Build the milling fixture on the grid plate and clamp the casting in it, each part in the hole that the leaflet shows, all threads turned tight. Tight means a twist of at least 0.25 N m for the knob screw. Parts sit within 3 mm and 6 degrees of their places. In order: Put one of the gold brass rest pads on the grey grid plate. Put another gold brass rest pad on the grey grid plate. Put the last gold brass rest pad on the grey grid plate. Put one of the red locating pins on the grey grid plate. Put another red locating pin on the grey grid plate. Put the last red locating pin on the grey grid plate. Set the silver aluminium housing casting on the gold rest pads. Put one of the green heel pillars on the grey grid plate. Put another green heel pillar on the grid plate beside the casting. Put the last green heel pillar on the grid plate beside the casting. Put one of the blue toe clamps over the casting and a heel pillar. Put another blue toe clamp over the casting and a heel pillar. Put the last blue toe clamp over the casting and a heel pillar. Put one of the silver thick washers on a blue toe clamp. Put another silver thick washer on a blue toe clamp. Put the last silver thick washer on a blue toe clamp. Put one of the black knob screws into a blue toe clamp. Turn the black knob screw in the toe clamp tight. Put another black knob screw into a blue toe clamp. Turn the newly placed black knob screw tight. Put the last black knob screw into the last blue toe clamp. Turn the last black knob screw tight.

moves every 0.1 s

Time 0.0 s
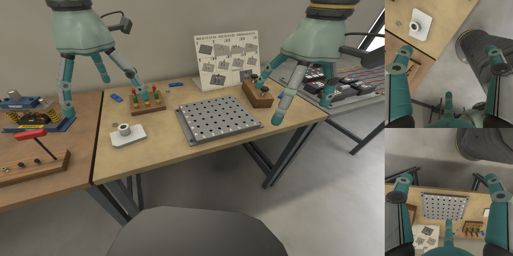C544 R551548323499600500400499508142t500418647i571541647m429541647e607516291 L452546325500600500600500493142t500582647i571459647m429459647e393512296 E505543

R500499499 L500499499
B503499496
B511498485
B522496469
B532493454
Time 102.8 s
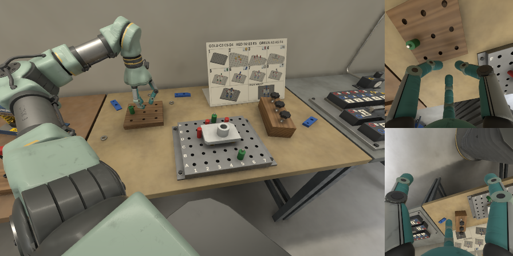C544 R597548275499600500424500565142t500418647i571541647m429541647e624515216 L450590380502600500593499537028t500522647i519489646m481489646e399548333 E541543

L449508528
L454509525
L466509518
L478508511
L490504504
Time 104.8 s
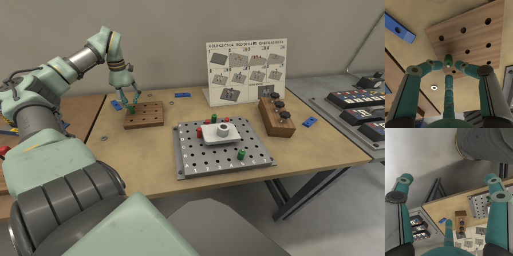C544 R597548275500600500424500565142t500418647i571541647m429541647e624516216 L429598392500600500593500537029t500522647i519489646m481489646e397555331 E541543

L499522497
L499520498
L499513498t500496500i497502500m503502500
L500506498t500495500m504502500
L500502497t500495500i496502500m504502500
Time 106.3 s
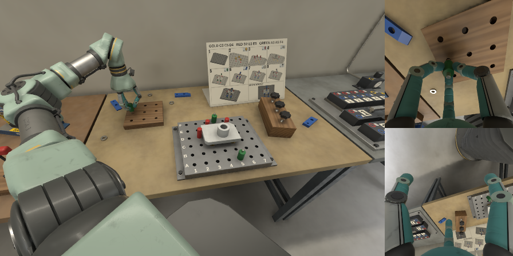C544 R597548275500600500424500565142t500418647i571541647m429541647e624516216 L429601392500600500593500537017t500516646i515491646m487493645e396557331 E541543

L512454488t500491495i488509493m510506494
L523452480t500489495i486510492m512507493
L535459472t500488494i484511490m514508492
L543470465
L548482462
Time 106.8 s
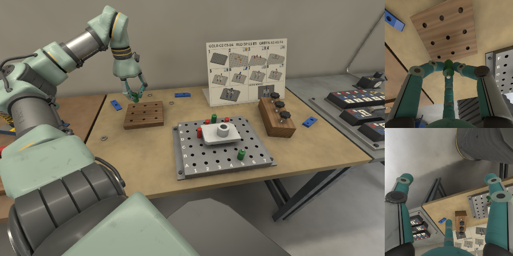C544 R597548275500600500424500565142t500418647i571541647m429541647e624516216 L443583382499600500593500537016t500516646i515491645m487493644e398548332 E541543

L549490460e509485506
L551497460
L551502460
L551505461
L551507460
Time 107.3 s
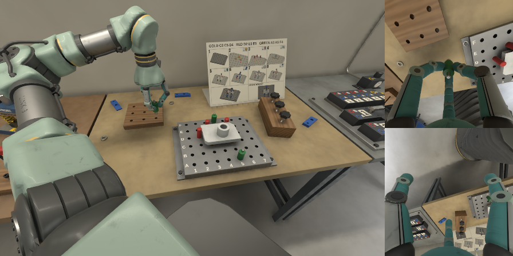C544 R597548275500600500424500565142t500418647i571541647m429541647e624516216 L467583364499600500593501537016t500516646i515491645m488493644e403539335 E541543

L552509461
L552510461e533481518
L552510461
L551511461
L551511461
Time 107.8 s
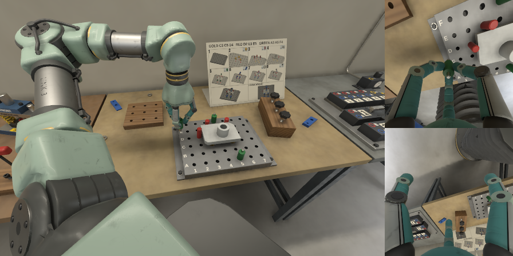C544 R597548275500600500424500565142t500418647i571541647m429541647e624516216 L490589347499600500593501537016t500516646i515491645m488493644e419529343 E541543

L552511461
L552511461
L552511461e564478510
L549513463e563479506
L544515467
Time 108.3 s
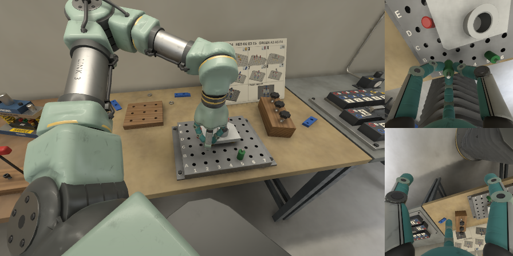C544 R597548275500600500424500565142t500418647i571541647m429541647e624515216 L513594330499600500593501537016t500516646i515491645m488493644e446519349 E541543

L530515477
L517514487
L506509495
hold
hold
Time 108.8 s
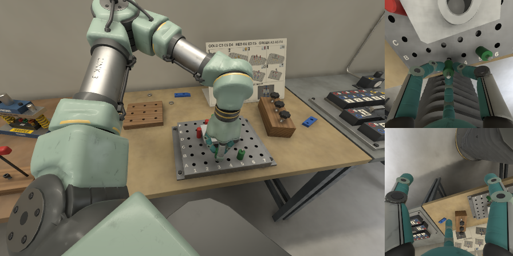C544 R597548275500600500424500565142t500418647i571541647m429541647e624515216 L520600326499600500593501537016t500516646i515491645m488493644e458518350 E541543

hold
hold
hold
hold
L499499499
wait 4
L500499500
hold
L499499500
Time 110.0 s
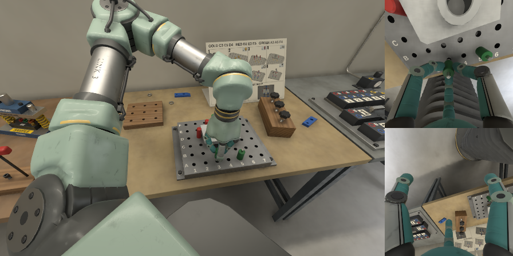C544 R597548275499600500424499565142t500418647i571541647m429541647e624516216 L520600326500600500593500537016t500516646i515491645m488493644e458519350 E541543

hold
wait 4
L500499499
L500500498501500500500
L500501498
L500503498
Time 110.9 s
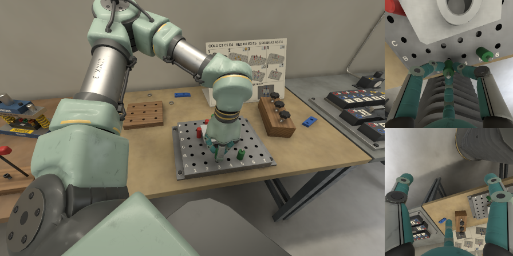C544 R597548275499600500424499565142t500418647i571541647m429541647e624516216 L520600326500600501593500537016t500516646i515491645m488493644e458519350 E541543

L500504498
L499505499
L499505499
L499505499t501488494i484511490m513509492
L499505499
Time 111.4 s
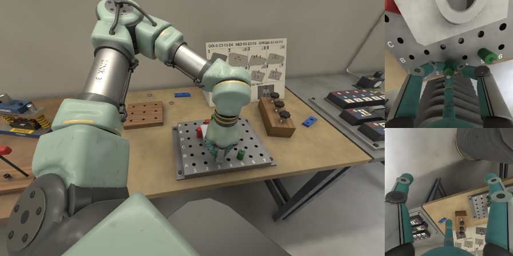C544 R597548275499600500424499565142t500418647i571541647m429541647e624516216 L520603326500600501593500537016t500516646i515491645m487493644e459520351 E541543

L499505499
L500505499t501490495i487509492m510507494
L500503499t500496498i495503497m504503498
Lt500501500i501500500m500499500
Lt500502500i502499500m498499500
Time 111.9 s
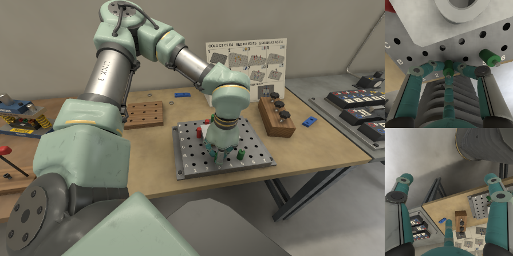C544 R597548275499600500424499565142t500418647i571541647m429541647e624516216 L520605326500600501593500537019t500518646i517491646m487492645e460521351 E541543

Lt500502500i502499500m498499500
hold
Lt500501500
Lt500501500m498499500
L499498499t500502500m497498501
L499493499t500502501i501499501m497498502
L499486499t500502501m497498502
L500473499
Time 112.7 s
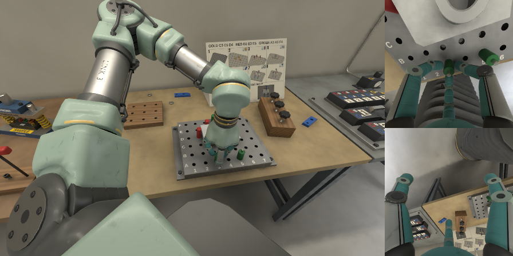C544 R597548275499600500424499565142t500418647i571541647m429541647e624516216 L520603326500600501593500537027t500522647i519489646m482490646e459520351 E541543

L500461499e489483493
L500452499
L499453499499500500500
hold
L499492499
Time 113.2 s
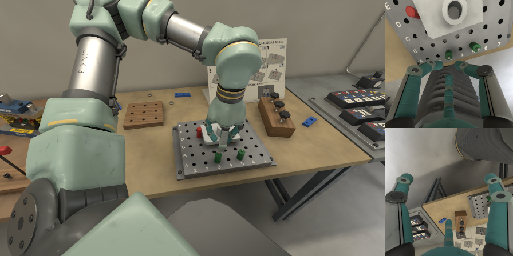C544 R597548275499600500424499565142t500418647i571541647m429541647e624516216 L520586326500600500593500537028t500522647i519489647m481489647e454511346 E541543

L500503499
hold
L500500499
hold
hold
B502499498
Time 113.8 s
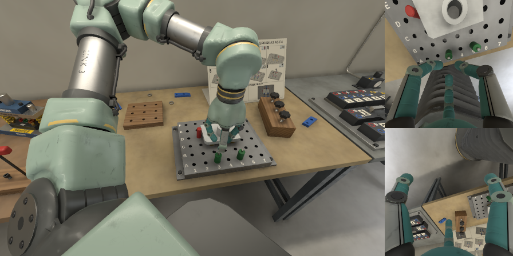C544 R597548275499600500424499565142t500418647i571541647m429541647e624516216 L520587326500600500593500537028t500522647i519489647m481489647e455512347 E541543

B510495489
B521489477
B532483465
B540478456
B546475450
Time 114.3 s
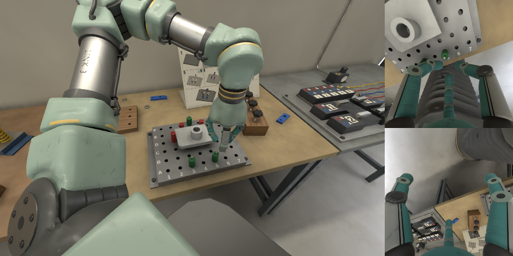C544 R598548276500600500424500565142t500418647i571541647m429541647e622516217 L521587326500600500593500537028t500522647i519489647m481489647e451512345 E541543

B547474447
B546475449
B541477454
B534482462
B524487473
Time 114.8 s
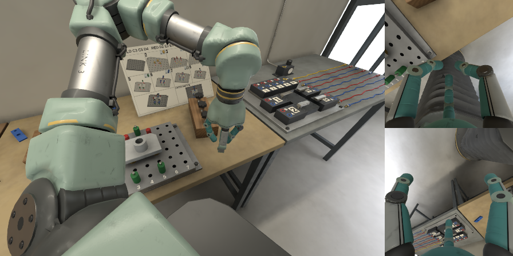C544 R596548275499600500424499565142t500418647i571541647m429541647e621515216 L519587325499600500593501537028t500522647i519489647m481489647e450511345 E541543

B513493485
hold
hold
hold
hold
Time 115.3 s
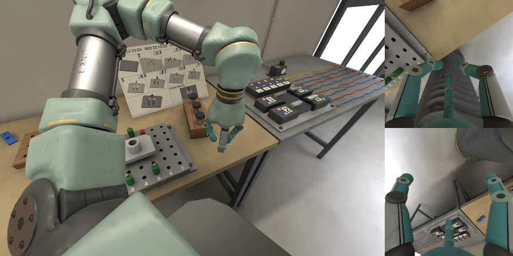C544 R597548275500600500424500565142t500418647i571541647m429541647e625515216 L520586325500600500593500537028t500522647i519489647m481489647e455511347 E541543

hold
hold
hold
hold
hold
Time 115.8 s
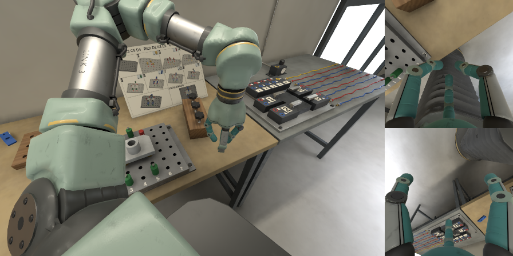C544 R597548275499600500424499565142t500418647i571541647m429541647e624516216 L520587326500600500593500537028t500522647i519489647m481489647e455512347 E541543

hold
hold
B501500499
B509497491
B521493478
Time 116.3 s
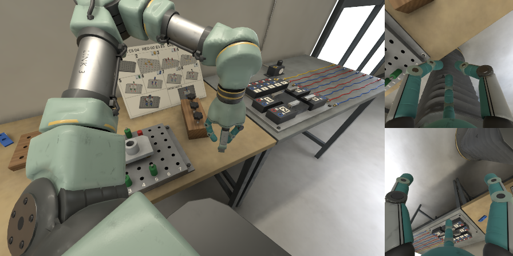C544 R597548275500600500424500565142t500418647i571541647m429541647e625516217 L521586326500600500593500537028t500522647i519489647m481489647e455512346 E541543

B533489466
B538487461
B537488462
B529491470
B517495483
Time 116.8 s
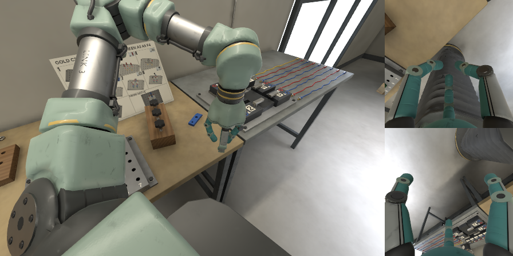C544 R596549275499600500424499565142t500418647i571541647m429541647e620515215 L519587325499600499593501537028t500522647i519489647m481489647e451511344 E541543

hold
hold
hold
hold
hold
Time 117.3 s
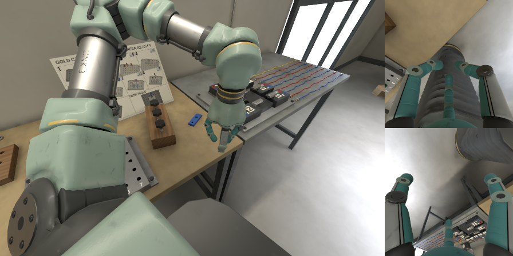C544 R597548275500600500424500565142t500418647i571541647m429541647e624516216 L520587326500600500593500537028t500522647i519489647m481489647e455512347 E541543

hold
hold
hold
hold
hold
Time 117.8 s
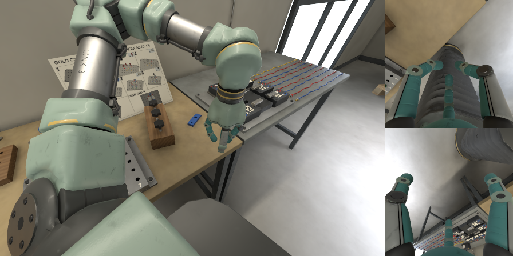C544 R597548275500600500424499565142t500418647i571541647m429541647e624516216 L520587326500600500593500537028t500522647i519489647m481489647e455512347 E541543

hold
L498501505500494500500t500505500i504497500m496497500
L495503512500487500500t500512500i511494500m489493500
L491507525500479500500
L487510537500475500500
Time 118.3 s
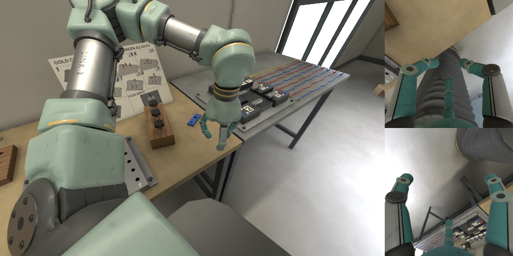C544 R597548275499600500424499565142t500418647i571541647m429541647e624516216 L518589332500600500585500553049t500533647i528484647m472484647e452513347 E541543

L484513546500472500500t500503500e478518506
L483515551501472500500e478520506
L482516553501472500500e481520506
L482516553501472500500e485518505
L482515553501472500500
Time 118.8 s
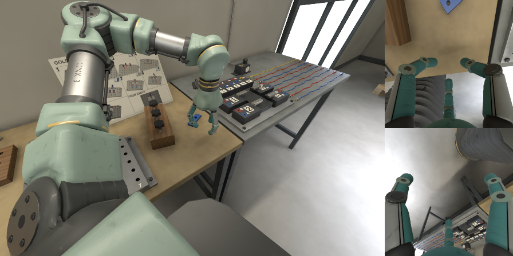C544 R597548275499600500424499565142t500418647i571541647m429541647e624516216 L510596356500600499552500585053t500535647i530483647m470483647e442522349 E541543

L483515553501472500500e495508502
L483515553500472500500
L483515552501472500500
L484517548501472500500e507508504
L486517543501474500500e511505504
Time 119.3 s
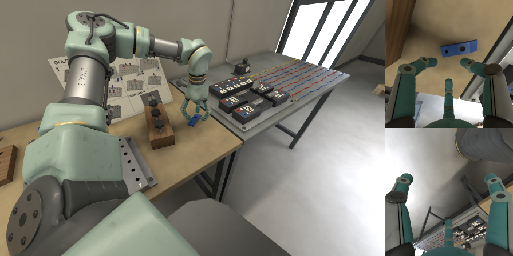C544 R597548275500600500424499565142t500418647i571541647m429541647e624515216 L502604380500600499509501600053t500535647i530483647m470483647e440526350 E541543

L490515531501482500500e511507505
L494511518501490500500
L498506506
hold
L500498499
hold
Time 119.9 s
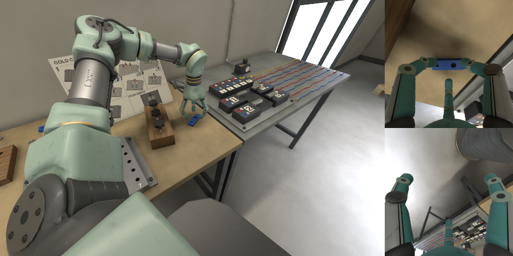C544 R597548275500600500424500565142t500418647i571541647m429541647e624516216 L500609387500600500496500600053t500535647i530483647m470483647e442528352 E541543

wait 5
L500498498
hold
hold
hold
L498506498e505500501
L497514497500499500500e506502502
L497518498e507504503
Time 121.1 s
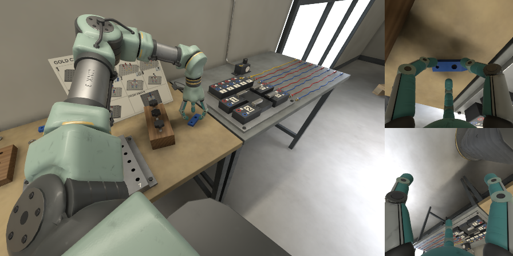C544 R597548275500600500424500565142t500418647i571541647m429541647e624516216 L499611387500600500496500600053t500535647i530483647m470483647e442528352 E541543

L498516498t500495500i496502500m504502500
L499510499t500487500i490506500m510506500
L499505498i490506500m510506500
Li490506500m510506500
Lt500499498i498500498m503502498
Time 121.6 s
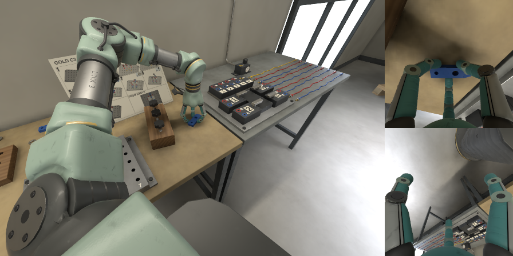C544 R597548275500600500424499565142t500418647i571541647m429541647e624516216 L499616387500600500496500600036t500525648i523488647m476486648e443529352 E541543

Lt500496497i495501497m507503496
Lt500493496i492502495m510505494
hold
L499499499t500493498i491502497m512507496
L499493499m511507496
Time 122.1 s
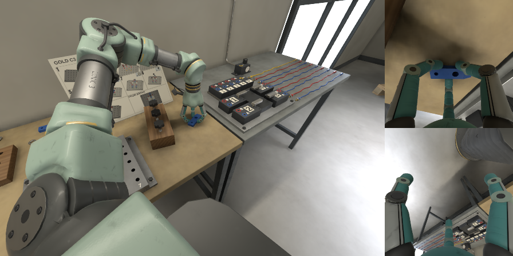C544 R597548275499600500424500565142t500418647i571541647m429541647e624516216 L499616387501600500496500600033t500523645i520490644m476486646e443530352 E541543

L499484499
L499467498500503500500t500496498i495499499m511507496
L498452496500507500500i494499499m512507496
L495440494500513500500t500497499i495498499m511507496
L491437492500518501500t500496499i493499499m513508495e491475487
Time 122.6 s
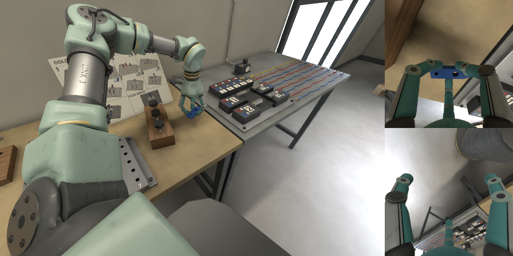C544 R597548275500600500424500565142t500418647i571541647m429541647e624516215 L498601386501600500504500600032t500522645i520490645m476486646e440522349 E541543

L487437490500522501500i493499498e487476485
L482439488500524500500t500495498e484476483
L477442484500525500500i493498498m512508495
L471445480500525500500
L465451476500525500500
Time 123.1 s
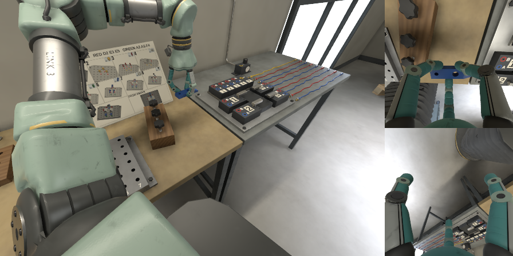C544 R597548275499600500424500565142t500418647i571541647m429541647e624516216 L489574380500600500540500591032t500522645i519489645m475486646e430510340 E541543

L460457473500525500500t500495498i493504497m512507495
L456465471500525501500
L453471469500525501500e460501474
L450478467500525501500i493501497
L448483466500525501500i494499498
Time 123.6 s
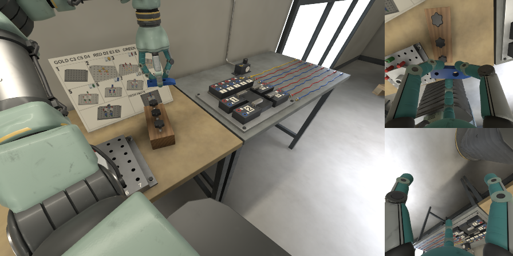C544 R597548275499600500424499565142t500418647i571541647m429541647e624515216 L469558367501600500573499568031t500522645i519492644m476486646e411509327 E541543

L447488465500525501500
L447493465499525501500
L447498464499525501500
L447501464499524501500
L447505464500524501500t500495498i494498498m512508495
